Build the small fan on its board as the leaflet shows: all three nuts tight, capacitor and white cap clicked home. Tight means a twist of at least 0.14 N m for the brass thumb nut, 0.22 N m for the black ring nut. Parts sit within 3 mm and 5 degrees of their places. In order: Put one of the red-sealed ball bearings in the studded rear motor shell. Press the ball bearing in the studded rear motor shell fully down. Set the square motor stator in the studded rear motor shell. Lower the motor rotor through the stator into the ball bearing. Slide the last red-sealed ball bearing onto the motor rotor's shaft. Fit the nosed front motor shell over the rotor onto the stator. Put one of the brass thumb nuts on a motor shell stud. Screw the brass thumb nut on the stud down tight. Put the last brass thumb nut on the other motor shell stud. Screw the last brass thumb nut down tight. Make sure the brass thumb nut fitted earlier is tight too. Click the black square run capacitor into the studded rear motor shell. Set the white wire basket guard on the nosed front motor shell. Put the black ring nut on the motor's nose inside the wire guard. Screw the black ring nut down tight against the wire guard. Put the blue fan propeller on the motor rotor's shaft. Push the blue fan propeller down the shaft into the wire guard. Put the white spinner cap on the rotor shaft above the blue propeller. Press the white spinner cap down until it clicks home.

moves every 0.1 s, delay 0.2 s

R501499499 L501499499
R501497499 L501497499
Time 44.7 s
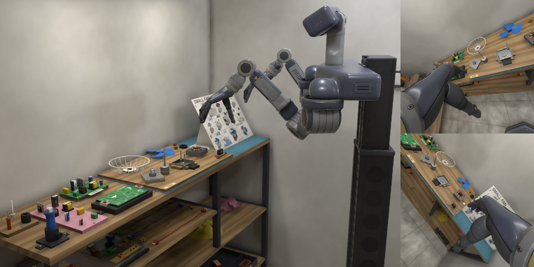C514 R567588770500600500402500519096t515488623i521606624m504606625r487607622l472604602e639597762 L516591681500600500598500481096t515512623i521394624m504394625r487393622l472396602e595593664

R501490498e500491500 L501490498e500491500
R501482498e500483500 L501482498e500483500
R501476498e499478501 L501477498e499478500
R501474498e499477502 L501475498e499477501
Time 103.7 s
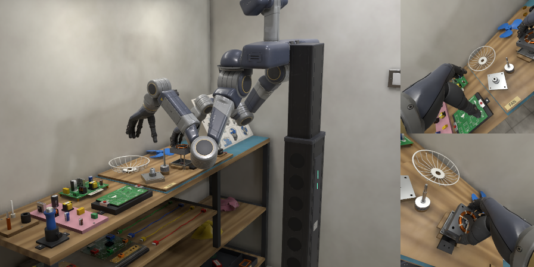C514 R477635738500600500415500553075t515503625i521593626m504594625r487594622l472590609e550606782 L445606675500600500571500430096t515512623i521394624m504394625r487393622l472396602e502604612

R501511501
R502515500
R502514500
R501513500e505503501
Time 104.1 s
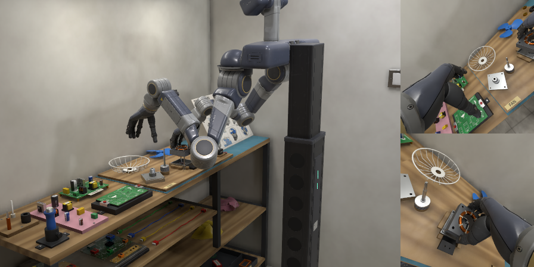C514 R477638739500600500415500553075t515503625i521593626m504594625r487594622l472590609e551607782 L445606675500600500571500430096t515512623i521394624m504394625r487393622l472396602e502604612

R501512500e504502501
R502508501e504502500
R502504500e503501500
R501501500e501500501
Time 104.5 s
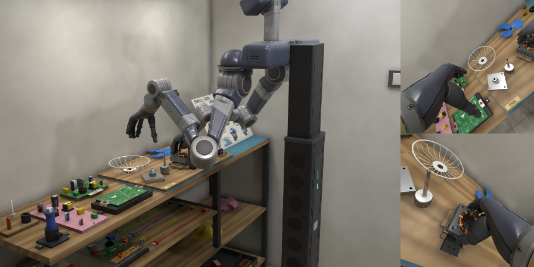C514 R477646739500600499415500553075t515503625i521593626m504594625r487594622l472590609e553609781 L445606675500600500571500430096t515512623i521394624m504394625r487393622l472396602e502604612

Re500500501
hold
hold
hold
R501499500t501543493i500475499m500486499r501493500
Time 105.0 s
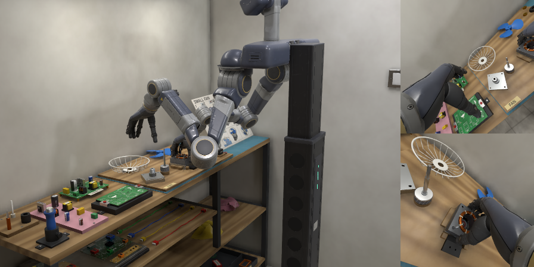C514 R477647739500600500415500553075t515503625i521593626m504594625r488594622l472590609e554610781 L445606675500600500571500430096t515512623i521394624m504394625r487393622l472396602e503604612

Rt500515500i500491501m500495500r500498500
Rt500499500i500501500m500501500r500501500l500501500
Rt500498500i500502500m500502500r500502500l500502499
Rt500498500i500503500m500503500r500503500l500503499
Rt500498500i500504500m500504500r500504500l500504498
Rt500494500i500505500m500505500r500505500l500508497
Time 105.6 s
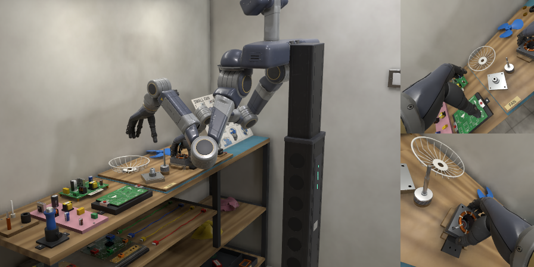C514 R477647739500600500415500553082t515499625i521596626m504596625r488596622l472590609e554610781 L445606675500600500571500430096t515512623i521394624m504394625r487393622l472396602e503604612

Rr500504500l500508496
Rl500508496
Rt500499500
R502499501t500499500
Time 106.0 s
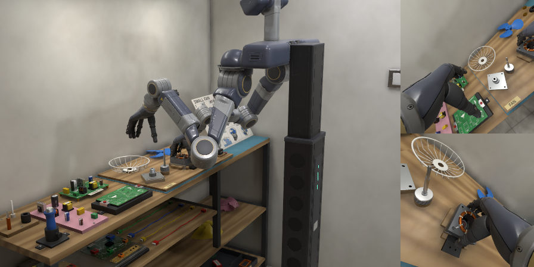C514 R477647739500600500415500553093t515493625i521601625m504601625r487601622l473597606e554610781 L445606675500600500571500430096t515512623i521394624m504394625r487393622l472396602e503604612

R502492501l499504498
R501484500
R501477500
R501472500e489490505
R501474500e489490505
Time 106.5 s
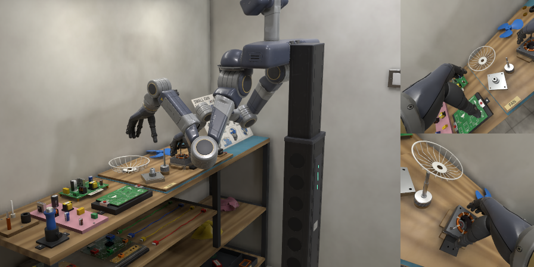C514 R477643739500600500415500553093t515493625i521601625m504601625r487601622l473599605e553609781 L445606675500600500571500430096t515512623i521394624m504394625r487393622l472396602e503604612

R501479501e491493503
R502488500
hold
hold
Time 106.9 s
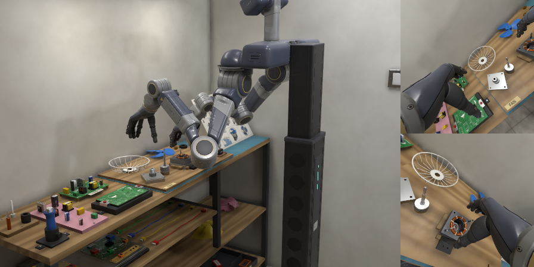C514 R477633739500600500415500553093t515493624i521601625m504601625r487601622l473599605e549605782 L445606675500600500571500430096t515512623i521394624m504394625r487393622l472396602e502604612

R501500501
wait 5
Lm500501500
Li498500500m500515500r500508501l500501501
Li496500500m500547485r500538496l502520507
Li495500500m501554465r502562471l505552498
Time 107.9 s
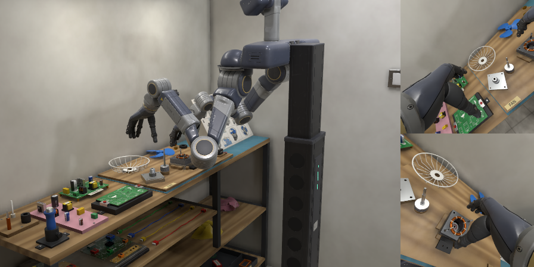C514 R477632739500600500415500553093t515493624i521601625m504601625r487601622l473599605e548605782 L445606675500600500571500430096t515512623i521394624m504395625r487393622l472396602e502604612

Lm502540454r502552450l507561471
Li498500500m502516466r503524452l505539452
Ll502512465
Ll500500484
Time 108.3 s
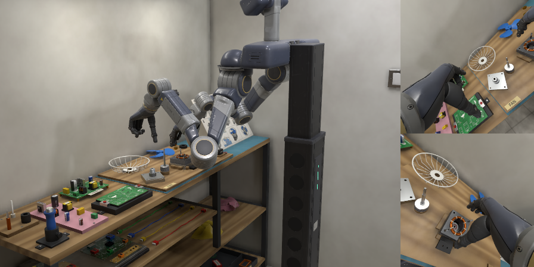C514 R477632739500600500415500553093t515493624i521601625m504601625r487601622l473599605e548605782 L445606675500600500571500430072t515512623i516396624m506455580r490460575l479462577e502604612

Lm500500498
R503495503 L504499505500502500500t500492501i500508501m500500499l500499497
R506487507500499501500 L507499515500507500500t500488502i500511502
R510477512500498501500 L511499527500511500500t500487501i500513501
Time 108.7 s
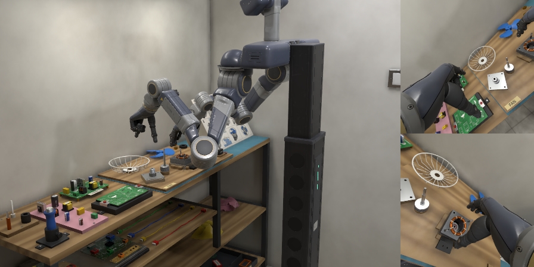C514 R477632739500600500415500553093t515493624i521601625m504601625r487601622l473599605e548605782 L445606675500600500571500430071t515512623i515395624m506456574r490460566l478462561e502604612

R515468517500497500500 L514499536500515500500t500490497i500513492e482494508
R518463521500497500500 L516499541500518500500t500490491i500511489e478493510
R519461523500497500500 L517499543500518500500t500488483i500511483e475493514
R522464526500496499500 L517500542500518500500t501490485i501510489e476495516
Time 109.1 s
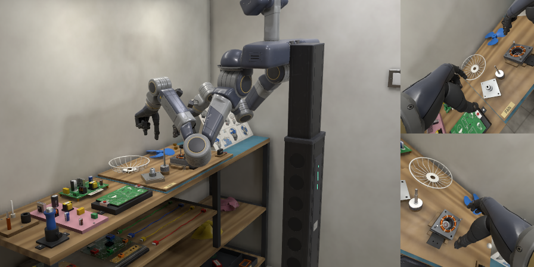C514 R482621745499600500413499550093t515493624i521601625m504601625r487601622l473599605e550603786 L449606688500600500556500417045t515495623i515415621m506456574r490460566l478461560e497602615

R526471531500496499500 L516503539501518500500t501489490i502510494e480496517
R529481535500496500500 L514509534501518501500t501489497i501509499
R531490538500496500500e541505518 L511516527501518501500t501488499i501505500
R533497539500497500500e549507514 L508524518500518500500i500505500
